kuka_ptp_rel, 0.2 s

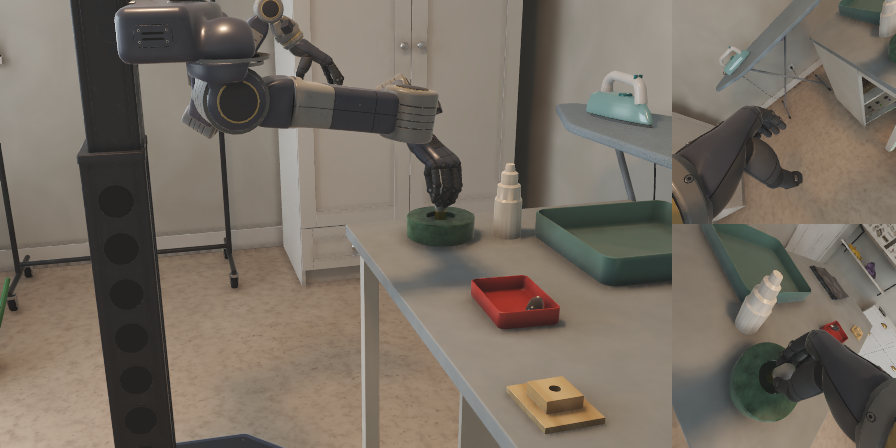R joints -8 81 -89 66 52 -111 127, 519 19 882, 1 0 -100, 53 -85 0, 17, tips 14 32 124, 22 62 125, 4 65 125, -12 59 121, -27 61 110. L joints -89 -66 143 109 76 -109 -1, 348 448 1047, 0 0 -100, -100 0 0, 73, tips 15 -3 124, 21 -91 125, 4 -91 125, -12 -92 122, -28 -93 108. Torso joints 524. Base. Camera -3 -1386 1312, 20 93 -31, 98 -21 -2

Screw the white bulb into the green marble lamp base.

R: PTP_REL {A1 -3.31, A2 3.12, A3 -3.68, A4 -7.74, A5 9.51, A6 -1.13, A7 9.55}
R: GRIP(0.9)
L: PTP_REL {A1 -0.02, A2 -0.21, A3 0.18, A4 0.07, A5 0.21, A6 -0.15, A7 0.19}
L: GRIP(73.7)
SET_torso({t1 -1.0})
